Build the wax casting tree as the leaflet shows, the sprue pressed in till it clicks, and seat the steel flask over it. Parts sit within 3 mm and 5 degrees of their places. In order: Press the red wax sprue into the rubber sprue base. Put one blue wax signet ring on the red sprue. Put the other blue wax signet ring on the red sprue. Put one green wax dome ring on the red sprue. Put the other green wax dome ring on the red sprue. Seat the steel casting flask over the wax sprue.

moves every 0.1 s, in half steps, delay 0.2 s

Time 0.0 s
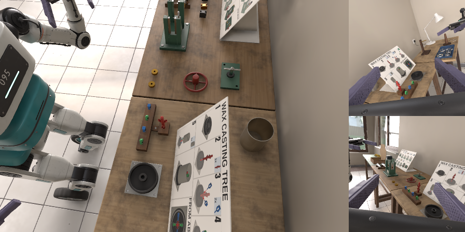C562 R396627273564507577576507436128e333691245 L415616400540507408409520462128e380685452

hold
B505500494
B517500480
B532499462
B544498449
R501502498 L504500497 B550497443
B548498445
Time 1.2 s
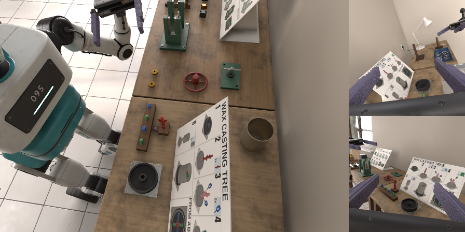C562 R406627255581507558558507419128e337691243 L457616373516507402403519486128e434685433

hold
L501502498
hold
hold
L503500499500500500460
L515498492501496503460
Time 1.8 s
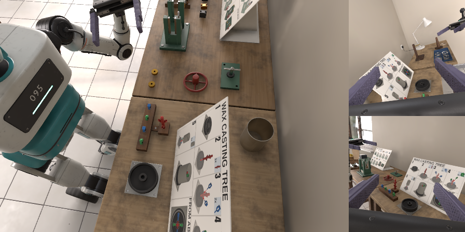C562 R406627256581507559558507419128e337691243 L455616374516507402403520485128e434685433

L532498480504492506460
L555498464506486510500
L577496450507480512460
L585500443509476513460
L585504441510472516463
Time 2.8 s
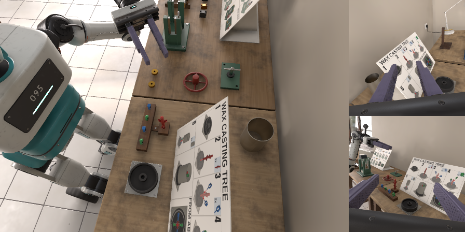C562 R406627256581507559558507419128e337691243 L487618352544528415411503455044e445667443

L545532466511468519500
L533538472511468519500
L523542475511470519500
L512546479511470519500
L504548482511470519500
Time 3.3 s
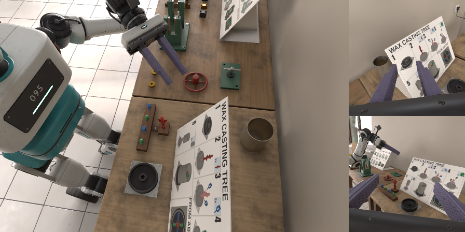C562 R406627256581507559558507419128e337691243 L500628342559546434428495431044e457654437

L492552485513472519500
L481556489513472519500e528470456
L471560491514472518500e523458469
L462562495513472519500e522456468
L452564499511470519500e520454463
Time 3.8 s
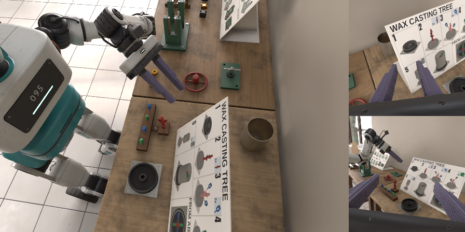C562 R406627256581507559558507419128e337691243 L498642338565564458451493413044e467649423

L443566500511472519500e518452462
L436566501511474519500e516456457
L436568501511474519487e516456457
L453562500508480515500e510464469
L480554500506486510500e506482487
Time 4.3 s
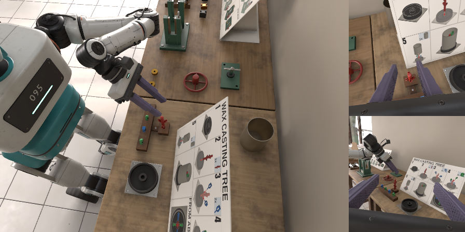C562 R406627256581507559558507419128e337691244 L483661337561578483477497403044e472636413

L504550497e501494503
L520546496e498494519
L529540496499500502500e497488525
L529536496e497486521
L521530497e498498510
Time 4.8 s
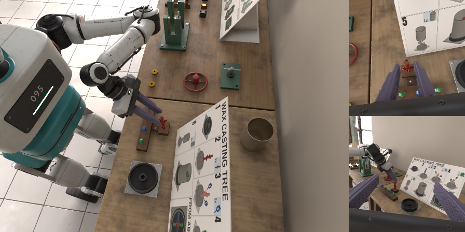C562 R406627256581507559558507419128e337692243 L482675337557581492486500401031e473631410

L512518499
L504508500
hold
hold
hold
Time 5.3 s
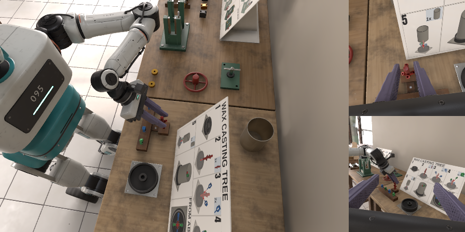C562 R406627256581507559558507419128e337692243 L486681336557582492486500401031e473630413

L501498498
L501498498499500502468
hold
hold
hold
hold
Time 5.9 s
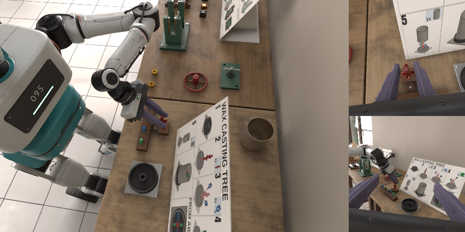C562 R406627256581507559558507419128e337692243 L486680336556582491486499401031e473630413

hold
L498498499
L498492499
L501484498
L501470498500502500500
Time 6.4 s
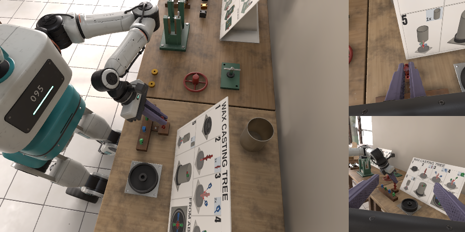C562 R406627256581507559558507419128e337692243 L486680336557582492486500401010e473630413

L499460497e499466497
L495456491e499446488
L493462481e499444478
L485472457e502450453
L476484433e504462422
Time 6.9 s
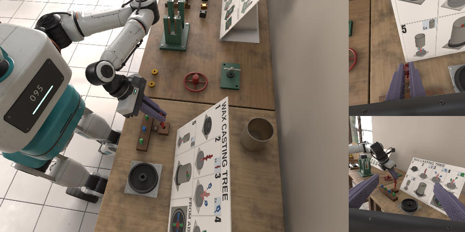C562 R406627256581507559558507419128e337691243 L485671335557582491485500401010e473622412

L470492417e498456406
L468496408e492464399
L466498404e486482394
L466500404
L465498406498500499500
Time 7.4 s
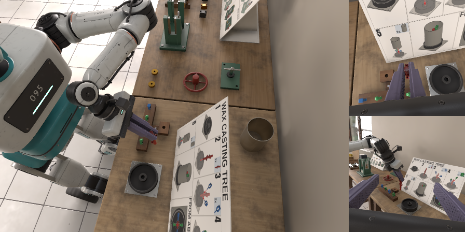C562 R406627256581507559558507419128e337691243 L478667314557582492485501401010e472610390

L466498409
L473506425
L481514447
L491520472
L498524490
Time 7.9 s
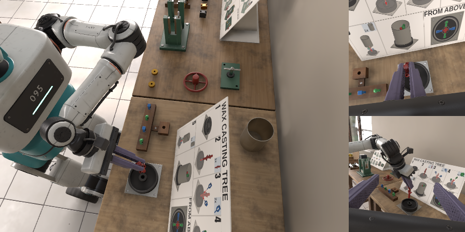C562 R406627256581507559558507419128e337691243 L469668291557582492486501401010e465610364

L501520498
L500514500
hold
hold
hold
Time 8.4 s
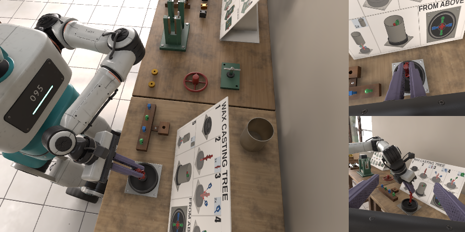C562 R406627256581507559558507419128e337691243 L469673288557582491485500401010e464613361

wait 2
L499494502500494500500
L496490503500488500500
L495488502501484498500e484480482
L495488502499484497500e482468483
L497496501501488498500e489480490
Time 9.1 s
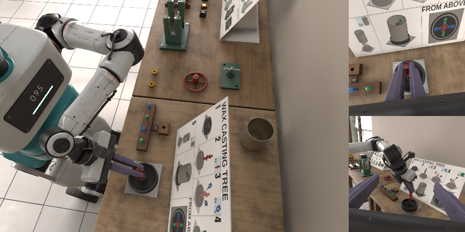C562 R406627256581507559558507419128e337691243 L468672289557582495491500400010e464612360

L500508500500496500500
L500514500
L500510500
L500504500
hold
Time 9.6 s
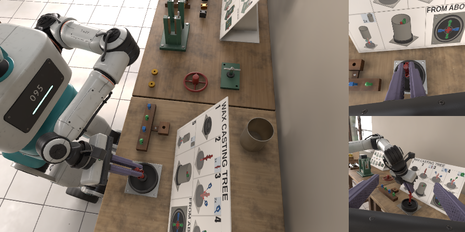C562 R406627256581507559558507419128e337691243 L468673289558581499498500400010e461609357

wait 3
L500504500
L500508500500498500500
L500514500
L500516500
L499518502
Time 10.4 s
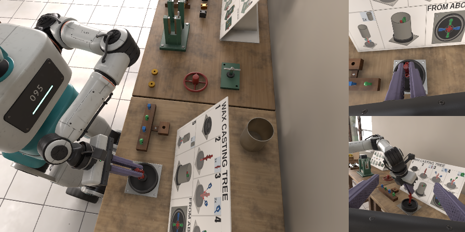C562 R406627256581507559558507419128e337691243 L468674289558581499499500400010e461610356

L499520502
L500520500
L500520500
L500520500
L500524500
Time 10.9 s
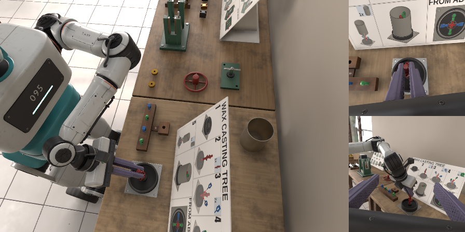C562 R406627256581507559558507419128e337691243 L468679289559581499499500400010e461612356

hold
hold
L502516501
L502510501
L500502500
L500496500
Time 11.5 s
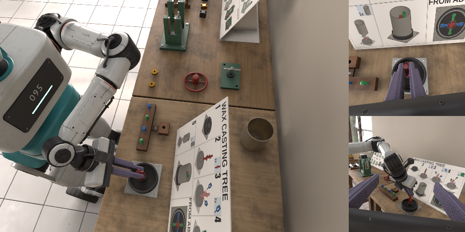C562 R405627256581507559558507419128e337691244 L468679289559581499499500400010e461613356

hold
hold
L500500500
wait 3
L500500500500500500521
hold
hold
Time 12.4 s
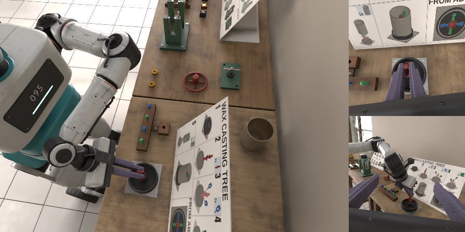C562 R406627256581507559558507419128e337691243 L468679289558581499499500400010e461612356

hold
hold
hold
L497496501
L495484502
L491470500
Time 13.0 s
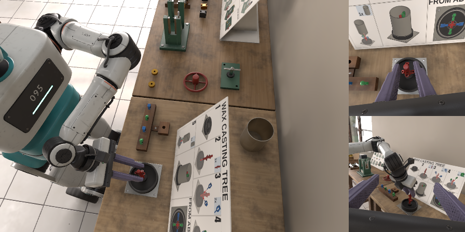C562 R406627256581507559558507419128e337691243 L468679289558581499499500400031e461612356

L487456500
L485452504500504500500e490458506
L487458509502512501500e495450520
L491470518502520501500e508466535
L498486528502528501500e522484552
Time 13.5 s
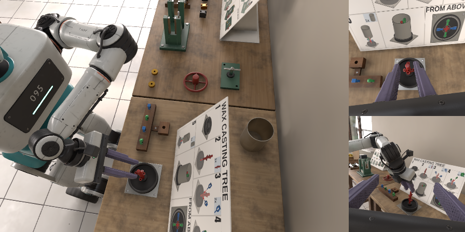C562 R406627256581507559558507419128e337691243 L464669289558581498496500400031e460606357

L503498532501534503500
L503502532501536503500
L502504534504536502500
L502504534504536502500
L502506534503536504500
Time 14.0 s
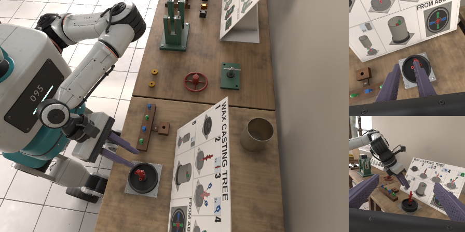C562 R406627256581507559558507419128e337691243 L464666297554582482467501406031e466602372

L502510534501536503500e520528576
L503514532502536501500e518530579
L503516532504536502500e512528578
L503516532504536502500e505526580
L503516532502536501500e499526581
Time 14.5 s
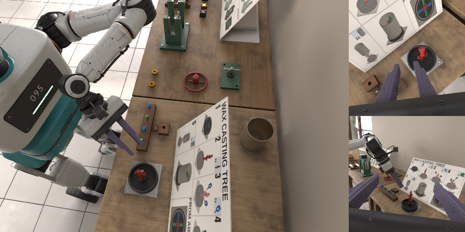C562 R406627256581507559558507419128e337691243 L464669307544583466436502423031e472607393

L502518534501536503500e493524585
L502516534501536503500e488524583
L502516534504536502500
L502516534504538502500
L499516535501538503500
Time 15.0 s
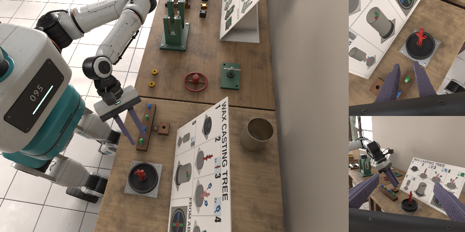C562 R406627256581507559558507419128e337691243 L465673316528584454413502450031e471614416

L501516536501536503500
L501516536502536501500
L501516536504538502500
L501516536504538502500
L502516534502536501500
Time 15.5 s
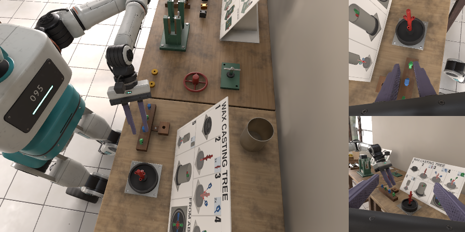C562 R406627256581507559558507419128e337691243 L465678326509586449401501484031e464621434

L499520530502532501500
L499526522502524501500
L500532509502514501500
L499536497
L499534493501502498500
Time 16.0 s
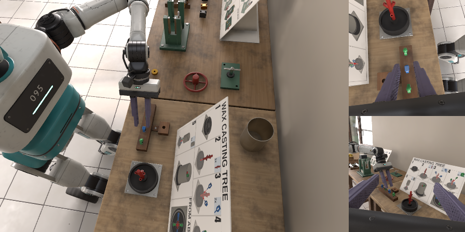C562 R406627256581507559558507419128e337691243 L465683333494586450401500512031e460625442

L499524493e507504494
L500514496e503498495
hold
L500502500
hold
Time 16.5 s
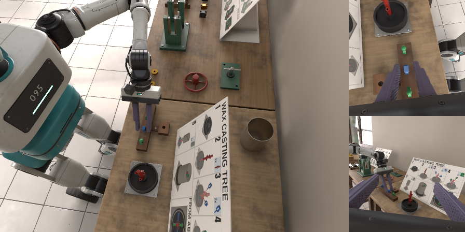C562 R406627256581507559558507419128e337691243 L465690332493587450401500514031e461628440

hold
hold
L502500501500502500468
hold
hold
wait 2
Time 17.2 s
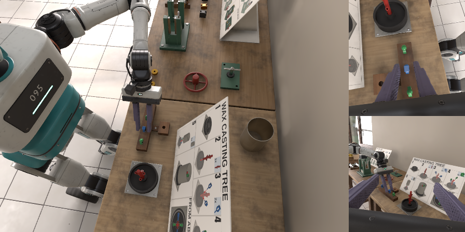C562 R406627256581507559558507419128e337691244 L465690332493587451401500515031e461628440

hold
L500498500
L500492500
L500482500
L501470498
L501460494496500500500
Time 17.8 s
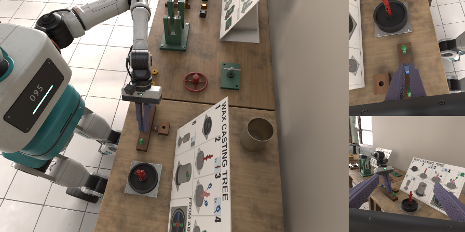C562 R406627256581507559558507419128e337691243 L465689332493587451401500515010e461627440

L502462481488500501500
L502470468480500504500
L503480451473500505500
L506486441466500506500
L506488436462498506500
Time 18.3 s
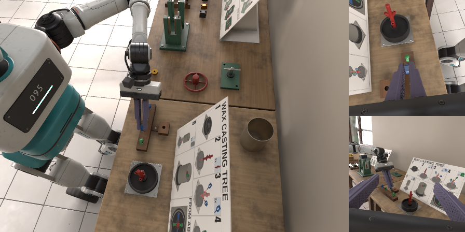C562 R406627256581507559558507419128e337691243 L466680328492582444401500515010e461626441

L506490436462498506500
L506488436463500504500e503534495
L505488438463500504500
L505490443465500503500
L504494449470500503500
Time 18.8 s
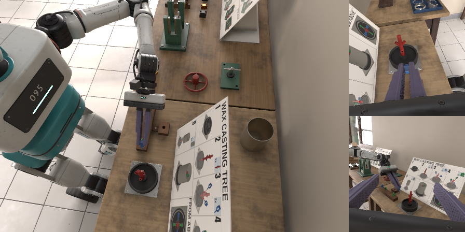C562 R406627256581507559558507419128e337691243 L467677311488558420401500515010e461635439

L504504460479498503500
L500514471490498502500
L498514481496500500500
L498512490
hold
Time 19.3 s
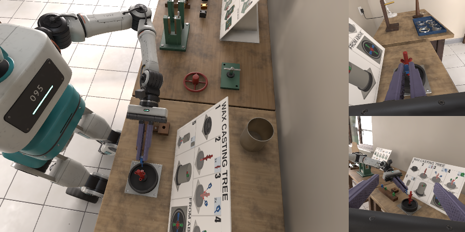C562 R406627256581507559558507419128e337691243 L468677298487538408401500515010e462647434

hold
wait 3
L501502498
L501504498501500503500
L499504497
L500506496
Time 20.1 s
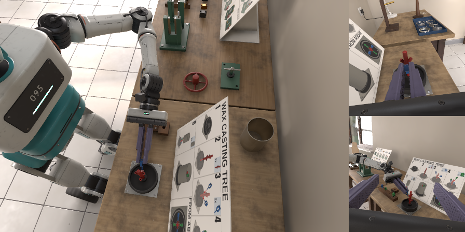C562 R406627256581507559558507419128e337691243 L468678297486537408401500515010e463648432

L500508496
L500508496
L501508494
L499508493
L498506495
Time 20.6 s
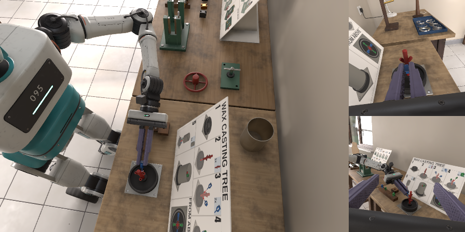C562 R406627256581507559558507419128e337691243 L467680296486537408401499515010e463649431

L499506497
L499504497
hold
hold
L501502498500500500521
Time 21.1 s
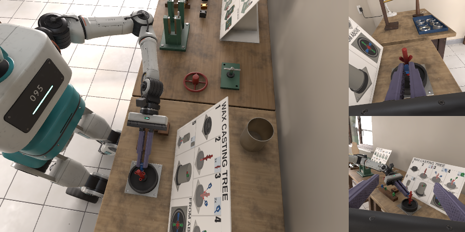C562 R406627256581507559558507419128e337691243 L467682294486537408401499515010e463650430

hold
hold
hold
L499498502
L501494507
L502490514
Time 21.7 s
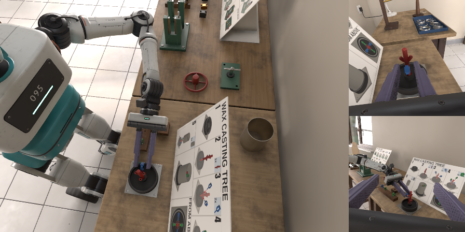C562 R406627256581507559558507419128e337691243 L467682294486537408401499515031e463650430

L503484530503500499500
L505482546504502500500
L504488566510500498500
L502496580514500498500
L502500594520500496500
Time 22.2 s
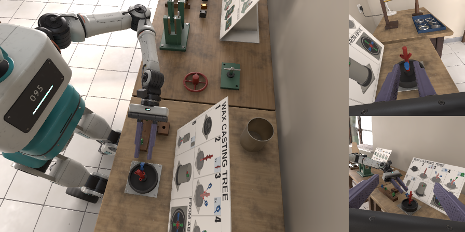C562 R406627256581507559558507419128e337691243 L468679303486540409401499515031e461647435

L501506600523502498500
L501508602523502498500
L501508602524500496500
L501508602524500496500
L501508602523502498500
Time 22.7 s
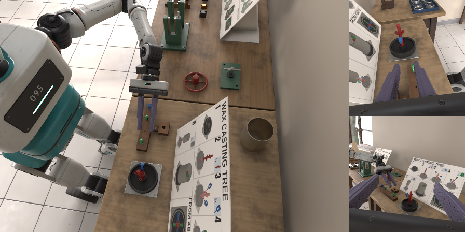C562 R406627256581507559558507419128e337691243 L469679330488557419401500514031e449638452

L502510598523502498500
L502512589521500497500
L500518562516500499500
L500526533512502499500
L500532509
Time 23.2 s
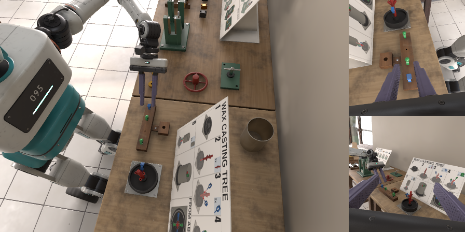C562 R406627256581507559558507419128e337691243 L469682356491573432401500514031e435631464

L498530495
L499524493
L500516496
L500508496
hold
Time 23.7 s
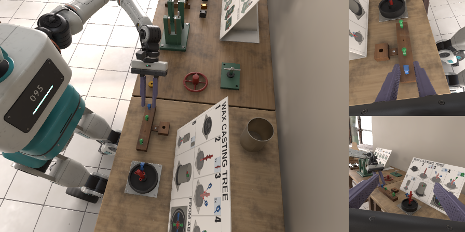C562 R406627256581507559558507419128e337691243 L469689357490575435401500515031e435632464

hold
hold
hold
L502498501501500498468
hold
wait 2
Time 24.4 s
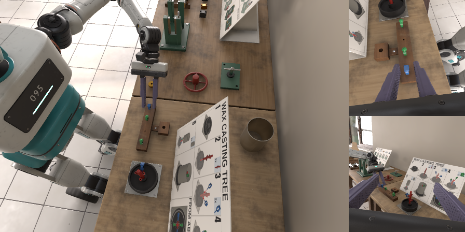C562 R406627256581507559558507419128e337691243 L469690357491576435401501515031e435632464

hold
hold
hold
L500492500
L501484498
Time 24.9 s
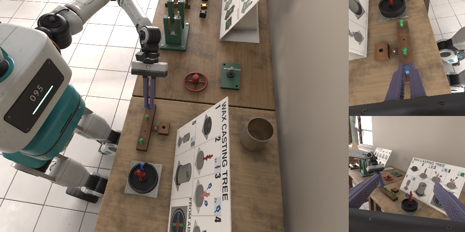C562 R406627256581507559558507419128e337691243 L469690357491576435401501515010e435632464

L499470497
L499460493502500501500
L499458475507500499500e529492485
L498462453512500499500e556494465
L498468428516500499500e584494438
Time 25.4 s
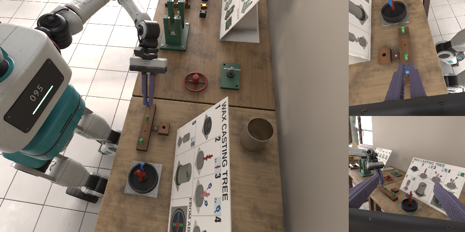C562 R406627256581507559558507419128e337691243 L469682355491577436401500514010e435631463

L495472412519500498500e600486415
L496472405520500496500e601478393
L496472405522500495500
L496472405521498497500
L494474404521498497500
